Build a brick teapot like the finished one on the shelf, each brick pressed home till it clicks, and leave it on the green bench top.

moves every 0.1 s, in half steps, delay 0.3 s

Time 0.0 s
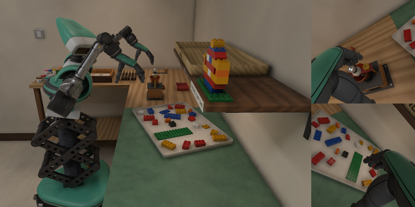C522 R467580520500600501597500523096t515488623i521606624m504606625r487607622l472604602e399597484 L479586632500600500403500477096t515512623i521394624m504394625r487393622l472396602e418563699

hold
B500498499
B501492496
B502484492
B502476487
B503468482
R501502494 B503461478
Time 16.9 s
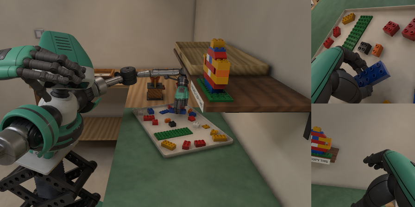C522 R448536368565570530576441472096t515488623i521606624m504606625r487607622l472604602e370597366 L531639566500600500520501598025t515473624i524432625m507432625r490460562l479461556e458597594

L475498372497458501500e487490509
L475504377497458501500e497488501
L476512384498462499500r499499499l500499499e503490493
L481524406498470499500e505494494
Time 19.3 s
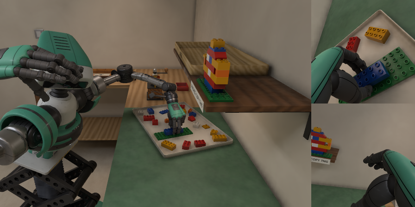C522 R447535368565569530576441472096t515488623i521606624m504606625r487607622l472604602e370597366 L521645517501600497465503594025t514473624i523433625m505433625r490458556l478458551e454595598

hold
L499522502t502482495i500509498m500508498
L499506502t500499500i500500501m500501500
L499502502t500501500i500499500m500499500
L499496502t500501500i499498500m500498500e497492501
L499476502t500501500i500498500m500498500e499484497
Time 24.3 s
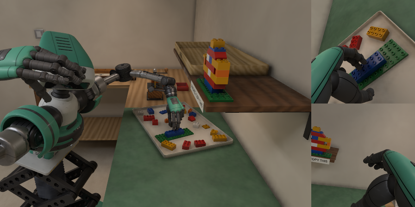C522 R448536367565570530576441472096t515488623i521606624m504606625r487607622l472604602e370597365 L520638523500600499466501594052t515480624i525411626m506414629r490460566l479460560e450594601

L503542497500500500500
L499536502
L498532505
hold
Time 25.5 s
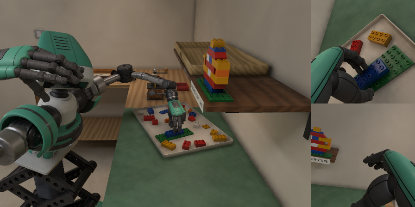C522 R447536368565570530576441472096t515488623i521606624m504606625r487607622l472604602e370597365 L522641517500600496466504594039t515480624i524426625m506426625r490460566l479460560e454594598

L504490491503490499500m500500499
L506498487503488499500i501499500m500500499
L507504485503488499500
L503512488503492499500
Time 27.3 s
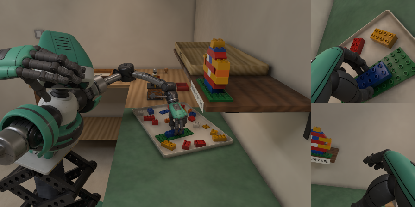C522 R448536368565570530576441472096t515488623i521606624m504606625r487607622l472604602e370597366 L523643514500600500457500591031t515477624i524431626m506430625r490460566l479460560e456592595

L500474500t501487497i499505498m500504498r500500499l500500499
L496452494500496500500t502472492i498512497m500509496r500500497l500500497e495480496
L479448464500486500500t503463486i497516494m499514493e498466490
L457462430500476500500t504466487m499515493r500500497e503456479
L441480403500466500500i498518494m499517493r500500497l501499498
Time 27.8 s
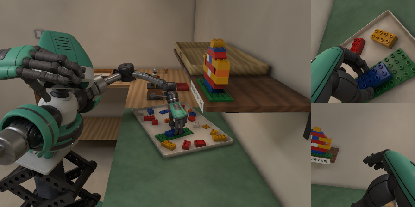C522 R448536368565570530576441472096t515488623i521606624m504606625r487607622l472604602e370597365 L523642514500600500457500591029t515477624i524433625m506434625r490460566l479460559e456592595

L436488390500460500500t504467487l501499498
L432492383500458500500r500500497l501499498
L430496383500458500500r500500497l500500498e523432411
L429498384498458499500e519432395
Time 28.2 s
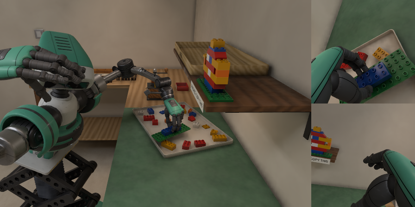C522 R448536368565570530576441472096t515488623i521606624m504606625r487607622l472604602e371597366 L516634502500600500444500583025t515474624i523433625m506434625r490460562l479460556e456584591

L431500385498458499500r500499497l500500498e514436381
L432500383498458499500e509448368
L432502383497458501500e501458358
L435512391497460501500r499499499l500499499e494472359
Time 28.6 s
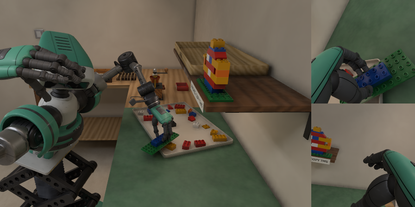C522 R448536368565570530576441472096t515488623i521606624m504606625r487607622l472604602e370597366 L503633478500600500423500564025t515474624i524434625m506434625r490460559l479460554e461571574

L441522403498464499500e488486367
L456536427500474500500e491502395
L471546452500482500500r500499499
L488540479
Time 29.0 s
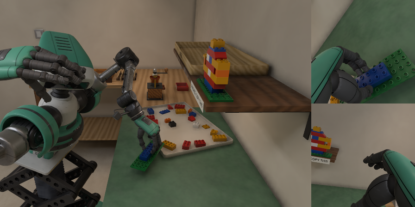C522 R448536368565570530576441472096t515488623i521606624m504606625r487607622l472604602e371597366 L490634455500600500408500539025t515474624i524434625m506434625r490459557l479459552e462562547

L496528494
L499518502
L499514502
hold
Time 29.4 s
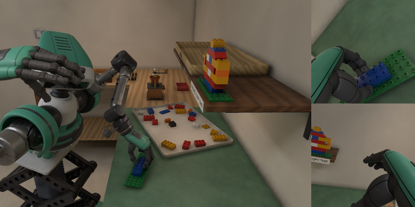C522 R448536368565570530576441472096t515488623i521606624m504606625r487607622l472604602e370597366 L484641444501600500403501526025t515474624i524434625m506434625r490458556l478458551e461564530

L500506500
hold
hold
L500504500t502482495i499509498m500509497
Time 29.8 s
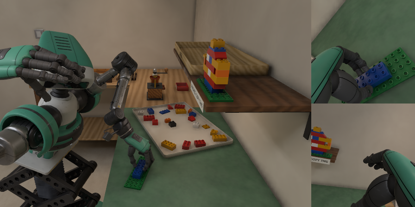C522 R448536368565570530576441472096t515488623i521606624m504606625r487607622l472604602e370597366 L484644444501600499403501526025t515474624i524434625m506434625r490457556l478458551e462565530

L500500500t501500500i500501500m500501500
L500498500t500501500i500499500m500499500
L499494502t500501500i500498500m500498500
L499472502t500501500i500498500m500498500
L501452512500502500500t500502500i500497500m500497500
L513456550500514500500t500505500i500494500m500494500r500500503l500501502e498478572
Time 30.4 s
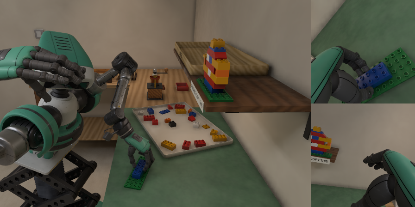C522 R448536368565570530576441472096t515488623i521606624m504606625r487607622l472604602e370597365 L484644443501600500403501526029t515477624i524432625m507433625r490457556l478458551e462565530

L522476596500526500500t500504500i500496500m500495500r500501504l501503503e504486621
L528490627499534502500t500502500r500502507l501502505e504502656
L526494635499538502500i499499500l500501503e496522668
L524496636502540501500r500500504l500500502e482536670
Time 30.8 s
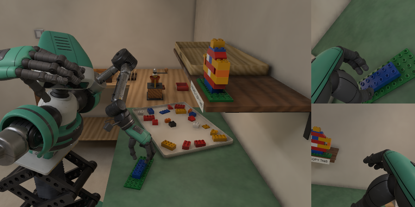C522 R448536367565570530576441472096t515488623i521606624m504606625r487607622l472604602e370597366 L484638447501600500404501529035t515479624i524429625m507429626r490458556l478459552e461562536

L520498634502540501500r500500502l500500502
L516498635502540501500r500500502e459586662
L515498636502540501500r500500502e442596652
L513500640502542501500r500500502l500500502e424598633
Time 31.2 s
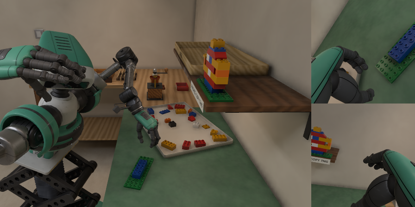C522 R448536368565570530576441472096t515488623i521606624m504606625r487607622l472604602e370597366 L489636473501600499415501553040t515481624i524426625m507426626r490459563l478461556e460565569

L510498638500542500500e414592608
L505500639501542503500
L503500638501542503500
L499502638502542501500l501500500
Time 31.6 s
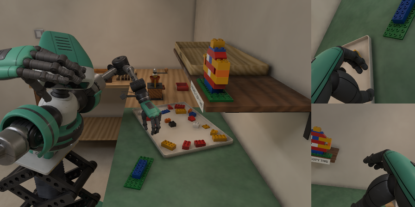C522 R448536368565570530576441472096t515488623i521606624m504606625r487607622l472604602e370597365 L492636504501600499436501577040t515481624i523426625m507426626r490459566l478461559e448583599

L496502639502544501500
L492502635504542502500
L489502625503540503500
L489504602501534503500
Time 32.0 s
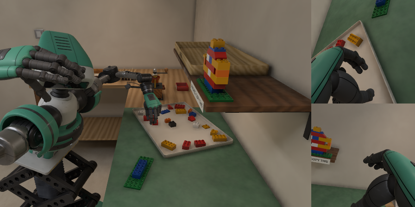C522 R448536368565570530576441472096t515488623i521606624m504606625r487607622l472604602e370597365 L492636528501600499458501591040t515481624i523426625m507426626r490459566l478461560e430601614

L490506579501526503500e479522502
L495504546502514501500
hold
hold
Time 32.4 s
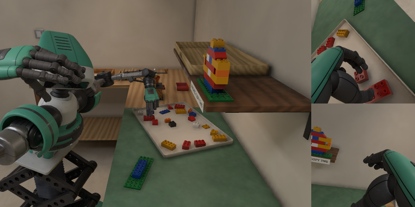C522 R448536368565570530576441472096t515488623i521606624m504606625r487607622l472604602e370597365 L489638554501600498486502599040t515481624i523426625m507426626r490459566l479461559e419609617

hold
L497522501504502502500t500495500i500504500m500506500
L497542501
L497546501503502503500i500504500m500506500
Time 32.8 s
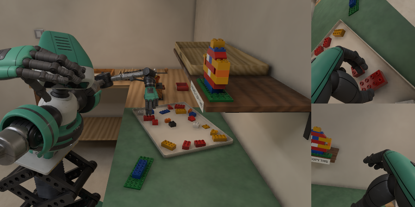C522 R448536368565570530576441472096t515488623i521606624m504606625r487607622l472604602e370597366 L488638558501600499490501600040t515481624i523426625m507426626r490459566l479461559e417611618

L497532501t500496500i500504500m500506500
L499516502t500496500i500504500m500501500
Lt500501500i500504500
L500500500t500495499i500502500m499505499
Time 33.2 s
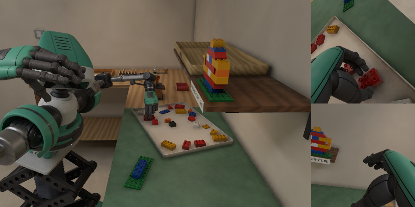C522 R448536368565570530576441472096t515488623i521606624m504606625r487607622l472604602e370597365 L488645558499600501492499600030t515477624i523430625m507432626r490459566l479461559e417612618

L500496500t501481495i499508498m499512496r500500497l500500498
L500474500t503468489i498513496m499516493
L501452492500498500500t504465486i498516494m499517492r500500497l501500497
L507448461501486498500t504465486i498517494m499518492r500500497
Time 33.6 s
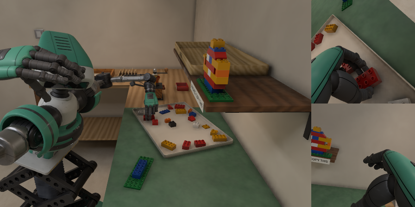C522 R448536368565570530576441472096t515488623i521606624m504606625r487607622l472604602e370597365 L488646558499600501491499600028t515477624i524433625m506433626r490459566l479461559e417612618

L512460424501474498500r500500497l501499498
L516476393500464500500t503466487r500500497l500500498
L515488375498458499500r500500497l500500498
L510496366498454499500
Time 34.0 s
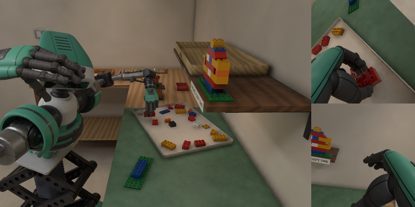C522 R448536368565570530576441472096t515488623i521606624m504606625r487607622l472604602e370597366 L489638554499600501485499599025t515474624i523433625m505434625r490459562l479461556e419610617

L507498365499454497500r500499497l500499498e566438466
L503498363499454497500e576422453
L500498364499454497500e582414436
L494500363496456498500r499499498l500499499e583410415
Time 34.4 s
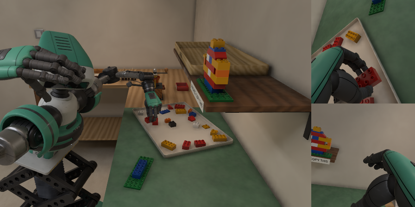C522 R448536368565570530576441472096t515488623i521606624m504606625r487607622l472604602e370597365 L492636529498600501458498591025t515474624i523433625m505434625r490460559l479461554e429602614

L491500364497456497500
L489500365499456497500
L487502364499456497500
L482502365499458497500e554434342
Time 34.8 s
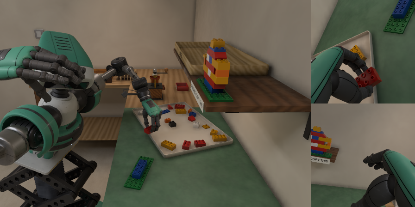C522 R448536368565570530576441472096t515488623i521606624m504606625r487607622l472604602e370597365 L492636502498600501432499573025t515474624i523433625m505434625r490458557l478459552e446585602

L480504366499458497500e539446333
L477504371499460497500e522460336
L476504379497462497500t502466486r500499499l500499499e510478348
L478508404497470497500e500492375
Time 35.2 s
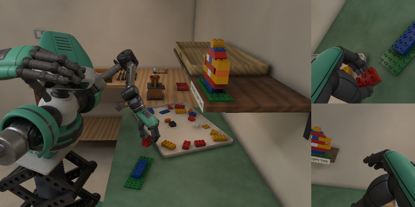C522 R448536368565570530576441472096t515488623i521606624m504606625r487607622l472604602e371597366 L490636475499600501413499550025t515474624i523433625m505434625r490458556l478459552e460569574

L481510430498478499500e496500408
L489508462498488499500
hold
hold
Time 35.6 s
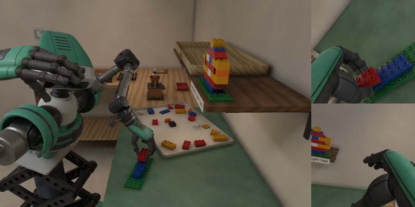C522 R448536368565570530576441472096t515488623i521606624m504606625r487607622l472604602e370597366 L486637454500600500404500530025t515474624i523433625m505434625r490457556l478458551e463564543

hold
hold
L501500503499508502500
L502502505497514501500
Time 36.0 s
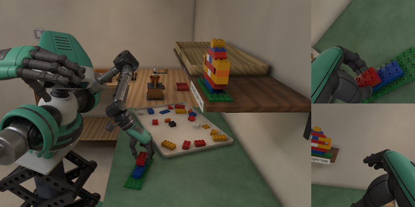C522 R448536368565570530576441472096t515488623i521606624m504606625r487607622l472604602e370597365 L485638449501600500403501524025t515474624i523433625m505434625r490457556l478458551e463564537

L502504505
L500506504
L499506502
L498508499
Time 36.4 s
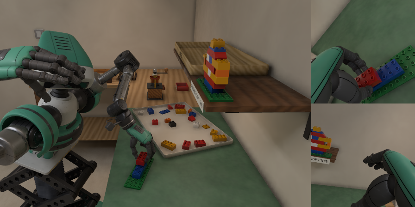C522 R448536368565570530576441472096t515488623i521606624m504606625r487607622l472604602e370597365 L485639450500600499405501530025t515474624i523433625m505434625r490457556l478458551e464565539

L500512500
L500520500
L499526502
L499530502
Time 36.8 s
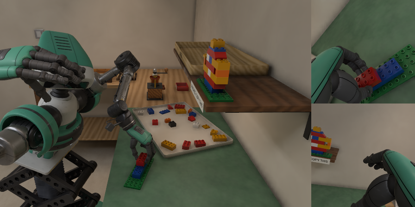C522 R448536368565570530576441472096t515488623i521606624m504606625r487607622l472604602e370597365 L485640450500600498405501530025t514474624i523433625m505434625r490457556l478458551e464565539

L499526502
Lt504466487i499516495
hold
hold
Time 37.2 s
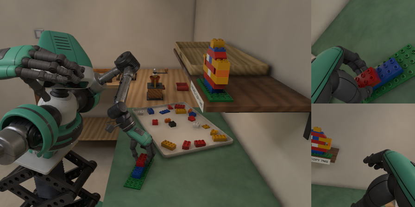C522 R447536368565570530576441472096t515488623i521606624m504606625r487607622l472604602e370597365 L485641450501600497405502530025t514474624i523434625m505435625r490457556l478458551e464566539

L497514501t502482495i499508498m500509497
L497504501t499500500i499500500m500501500
L499500502t500501500i500499500m500499500
L499496502t500501500i500499500m500499500
L499472502t500501500i500498500m500498500e491486505
L501448507500498500500t500502500i500498500m500498500e485478513
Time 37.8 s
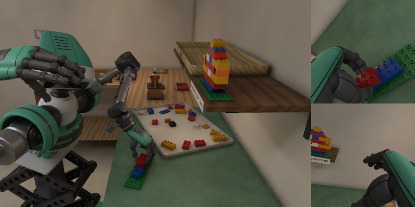C522 R448536368565570530576441472096t515488623i521606624m504606625r487607622l472604602e370597365 L485641450501600498405501530027t514475624i523433625m505434625r490457556l478458551e465566539

L515448540500488500500t500506500i500494500m500494500r500501504l500502503e486476540
L530466579500476500500t500504500l500501503e490484561
L544486612500466500500i500497500m501496500r500502507l500501503e490488581
L546498626502462501500t501499500r500501504l501502504e490498585
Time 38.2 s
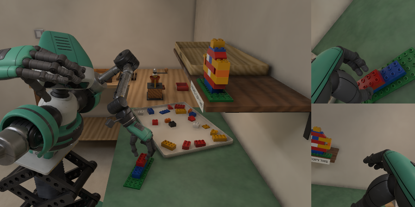C522 R448536368565570530576441472096t515488623i521606624m504606625r487607622l472604602e370597366 L485636450500600498405501530031t514478624i523431625m505431625r490457556l478458551e463564541

L548504632502460501500i501500500r500500502e487502586
L547506629502458501500r500500502l501501503e487512586
L547504629502458501500r500501503e493530589
L549506630502460501500l501500502
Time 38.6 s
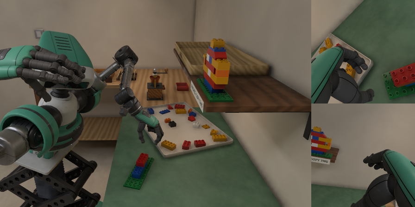C522 R448536368565570530576441472096t515488623i521606624m504606625r487607622l472604602e370597366 L493632473501600498400501506040t515481624i523426625m506426625r490459562l478461556e461562556

L549506630503460499500r500500502e490546585
L548506632503460499500l500500502e486550579
L546508631503460499500e478542572
L549506630502460501500e478550567
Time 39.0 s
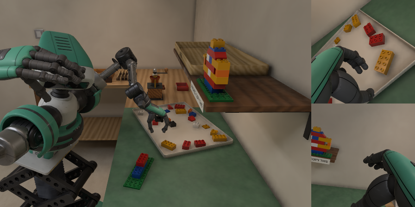C522 R448536368565570530576441472096t515488623i521606624m504606625r487607622l472604602e370597366 L503633499500600498402500478039t515480624i524426625m506426625r490460565l479461558e458567574

L549504630502458501500
L550506632502458501500
L549504630503460499500
L549504630503460499500e475526535
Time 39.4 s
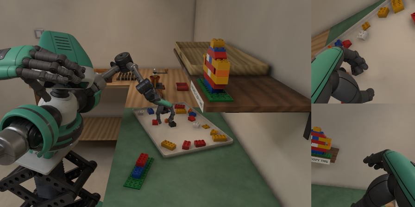C522 R448536368565570530576441472096t515488623i521606624m504606625r487607622l472604602e370597366 L511634526500600499412500452039t515480624i524426625m506426625r490460566l478461560e454576590

L549502630503460499500e479520526
L549502630503460499500e486524520
L547504629502460501500e493530516
L547504629502460501500e499520508
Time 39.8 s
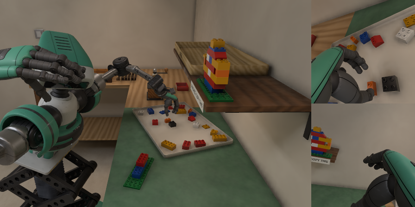C522 R448536368565570530576441472096t515488623i521606624m504606625r487607622l472604602e370597365 L520636549500600499427499432039t515480624i524426625m506426625r490460566l478461560e449584599

L547504624503460499500e502508501
L544502617503464499500
L536504595503470499500
L529504572501478498500
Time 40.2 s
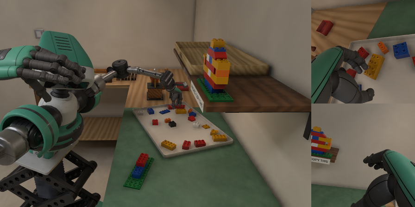C522 R448536368565570530576441472096t515488623i521606624m504606625r487607622l472604602e370597365 L530637578499600499452499412039t515480624i524426625m506426625r490460566l478461560e446589603

L517504541501488498500
hold
hold
hold
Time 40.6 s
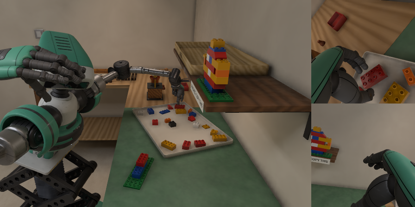C522 R448536368565570530576441472096t515488623i521606624m504606625r487607622l472604602e370597365 L536637596499600500469500405039t515480624i524426625m506426625r490460566l478461560e448590602

hold
L496512505500498500500t500499500i500502500m500501500
L491524509t500496499i499501500m500502499l500500499
L491530509t500499500i500501500m500501500l501500500
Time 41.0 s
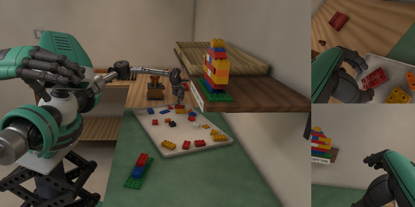C522 R448536368565570530576441472096t515488623i521606624m504606625r487607622l472604602e370597366 L537638597500600500470500405039t515480624i524426625m506426625r490460566l478461560e448590601

L497526503501500498500t500495500i500501500m500502500
L500528500t501490499i500505500m500505499r500500497l500499498
L500528500t500501500i500500501m500500501r500501500l499500500
L500518500m500498501r500500501l500500501
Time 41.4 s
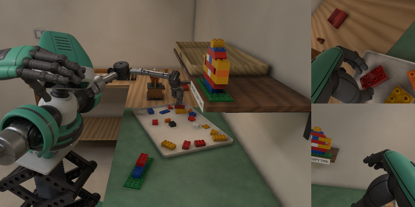C522 R448536368565570530576441472096t515488623i521606624m504606625r487607622l472604602e370597365 L535642599500600500471500404036t515478624i524427625m506427625r490460566l479461559e448592603

Lt499506501i500498500l500500501
Lm500499500
hold
Lt500499500
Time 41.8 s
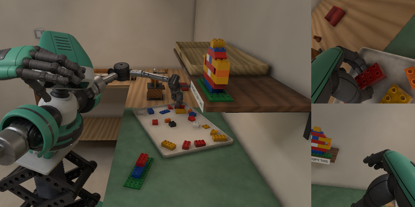C522 R448536368565570530576441472096t515488623i521606624m504606625r487607622l472604602e370597365 L535647599500600500471501404035t515477624i524428626m506428626r490460566l478461560e448593603

Lt500499500
Lt500496500i500503500m500504500
Lt500494500i500505500m500506500
Li500505500
Lt500495500i500505500m500506500
Lt501493498i500503499m500504498r500500499
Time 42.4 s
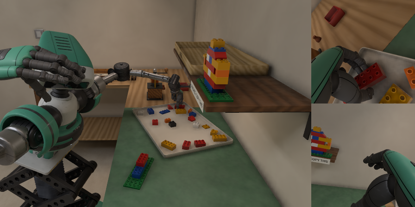C522 R448536368565570530576441472096t515488623i521606624m504606625r487607622l472604602e370597366 L536647599500600500471501404035t515478625i524428625m506428626r490460566l478461559e448593603

Lt502480494i499509498m499509496r500500497l501500498
Lt503467487i498514495m499515493
Lt504465486i498516495m499517493r500500497l501499497
L500494500i498518494r500500497
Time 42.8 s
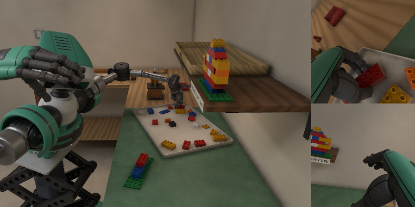C522 R448536368565570530576441472096t515488623i521606624m504606625r487607622l472604602e370597366 L535647599500600500471501404028t515476625i524432626m506433626r490460566l478461559e448593603

L500472500m500518493r500500497l500500498
L496450494500502500500r500500497l500500498
L485448460500510500500r500500497l500500498
L472460421500522500500
